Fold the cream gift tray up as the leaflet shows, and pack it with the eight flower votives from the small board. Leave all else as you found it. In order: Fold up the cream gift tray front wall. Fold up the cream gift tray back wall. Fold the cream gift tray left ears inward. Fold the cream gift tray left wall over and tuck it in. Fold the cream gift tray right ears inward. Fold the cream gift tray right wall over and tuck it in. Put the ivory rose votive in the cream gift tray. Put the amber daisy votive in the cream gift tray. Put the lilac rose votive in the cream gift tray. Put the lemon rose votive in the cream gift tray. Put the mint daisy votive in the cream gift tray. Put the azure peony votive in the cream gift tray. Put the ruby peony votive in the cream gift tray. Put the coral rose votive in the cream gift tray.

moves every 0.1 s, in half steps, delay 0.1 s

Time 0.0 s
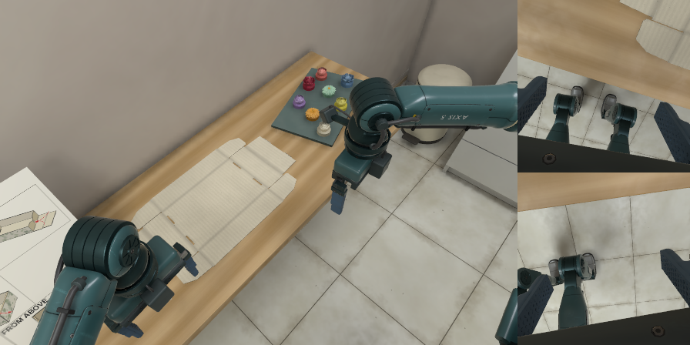C553 R537635334501600500564500577110e611591333 L453632283501600500564500577110e442588209

hold
B501498500
B504494498
B507488496
B510483495
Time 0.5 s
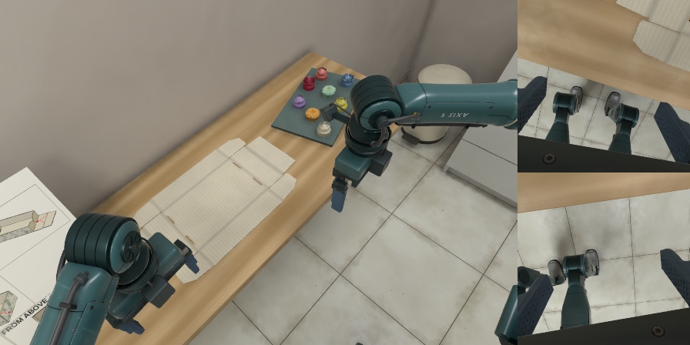C553 R538635337501600500564500576110e612591336 L453632287501600500564500576110e443588213

B514478494
B517473492
B519469491
B520467490
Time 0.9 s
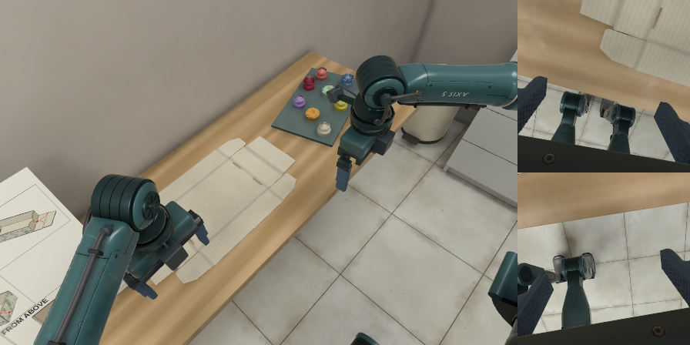C553 R543635351501600500566500575110e617591348 L457632302501600500566500575110e445588229

B520465490
B521464490
B521465490
B520467490
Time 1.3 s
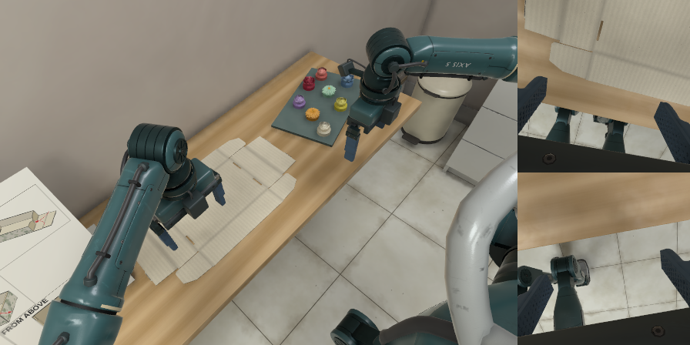C553 R550636369501600500569500573110e624591364 L463632323501600500569500573110e449588250

B519469491
B517472492
B514476493
B511481494
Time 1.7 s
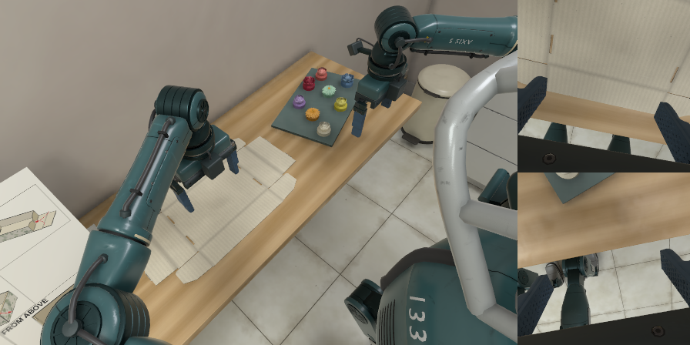C553 R557636384501600499570500571110e631591376 L468633340501600500570500571110e452588268

B509486496
B505492498
hold
hold
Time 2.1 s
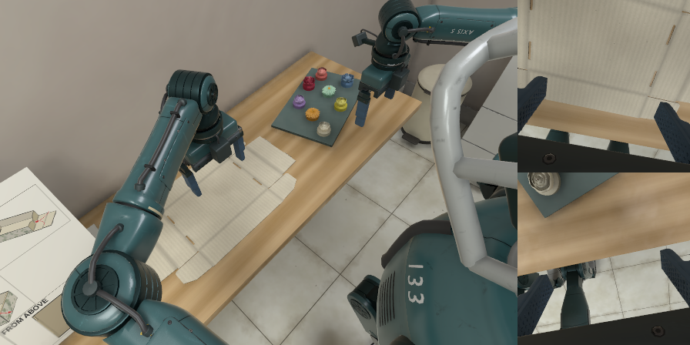C553 R559636388501600499571500570110e633591380 L470632346501600500571500571110e453588273

hold
hold
R462500488497500503460 L508502460
R420500473496500504460 L516504418
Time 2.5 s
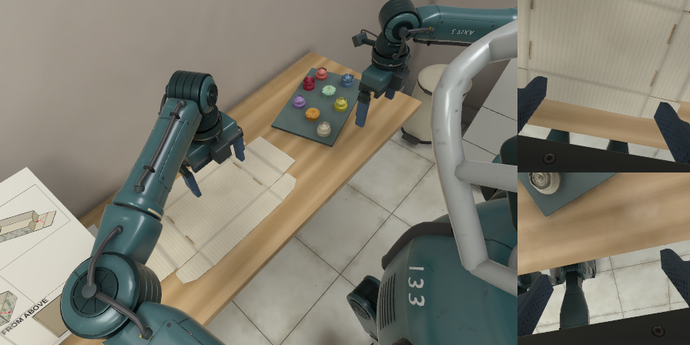C553 R556636387500600499571501570106e630591381 L471632342500600500571500570110e451588270

R403500467496500504460 L516508401
R406502470496500504460 L517510402
R408504471494500506460 L520512402
R408504469496500507460e420494514 L520516402e476502424
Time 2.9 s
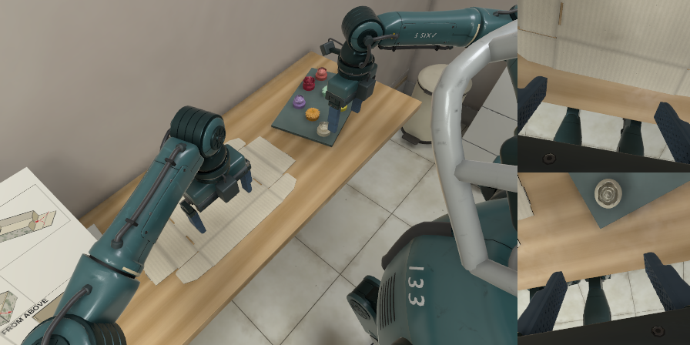C553 R535636380497600495571506570070e612590387 L475634321500600500571500570110e444591253

R408504469496500507460e419492508 L519520401e479504421
R408502471494500506460 L517520408499498501500
R406504470494500506460 L511514443
R408506469496500507460 L504506482
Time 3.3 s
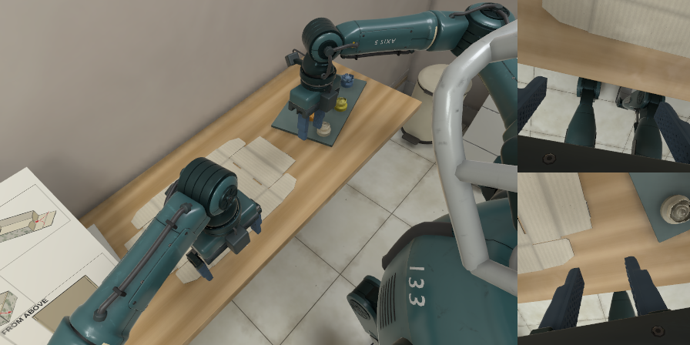C553 R515637373493599491571511570034e593589388 L479638303499600500570500571110e440592239

R409508470496498507466
R408508471497500506500
R408508471497500506500
R409510470494500506500
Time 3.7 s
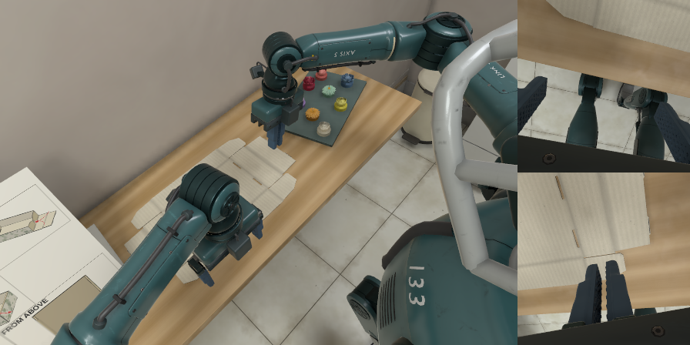C553 R494639366489599489570516570000e575591384 L479638303500600500570500571110e440592239

R409512470494500506500
R415510473496500507500
R447506482
R483502495
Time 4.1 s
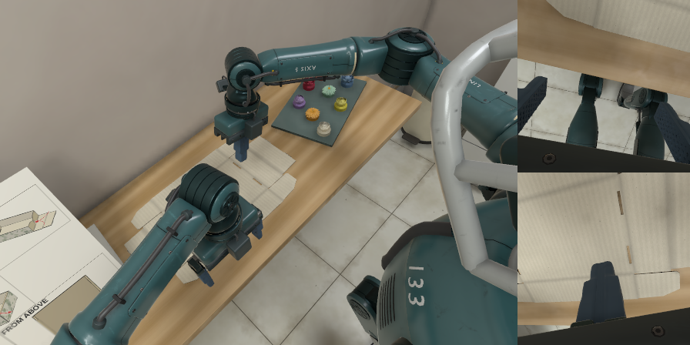C553 R478641360486598485569521569000e560593378 L479638303500600500570500571110e440592239

hold
hold
R480524483485500516500 L520504491
R460546469472500529500 L541508484
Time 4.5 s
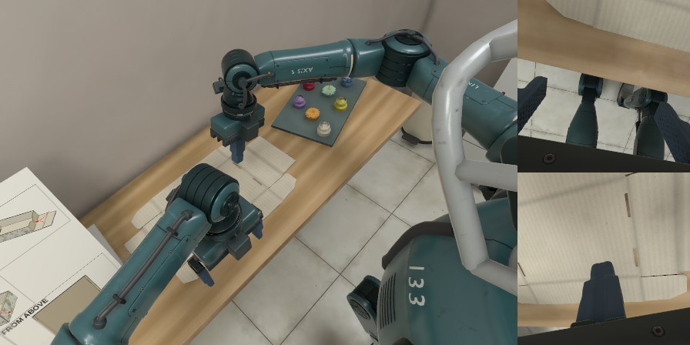C553 R476643359481596481568527568000e561595379 L480638302500600500570500571110e440592239

R464556474473500527500 L545512485500502500500
R474554481480500520500 L542514485
R489558489490500510500 L538518487
R497560497 L535520490501500501500
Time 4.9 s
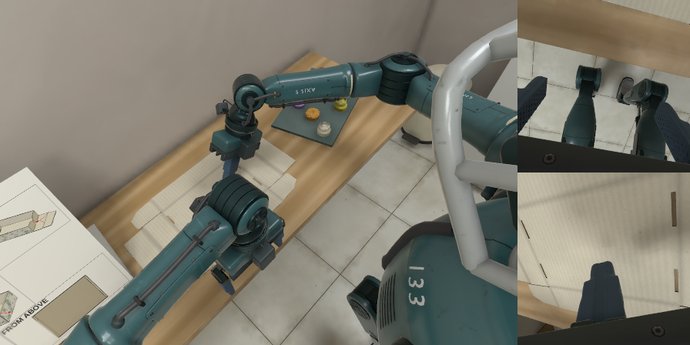C553 R470655354467588467563547563000e563607379 L490642299499600500571500570110e441594243

R500552500 L531524491
R500538500 L527526493
R503522497 L523526494501500501500
R508522491 L518528496
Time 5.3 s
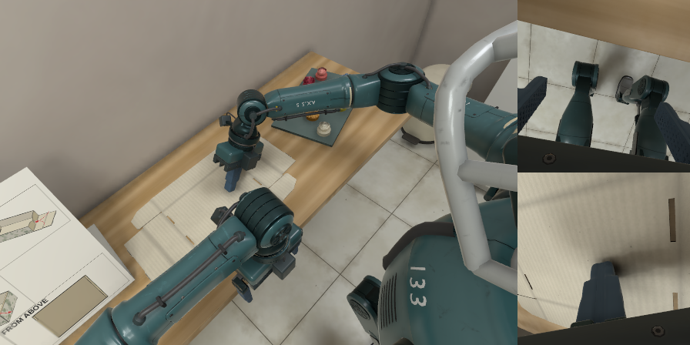C553 R470661354466588467562548563000e564610378 L496647297498600501571501570110e442597246

R517520483e511502506 L514530497503500500500
R527520473499500496500e517502508 L511532497503500500500
R535522464e524504510 L507532499503500503500
R542522457 L503532500
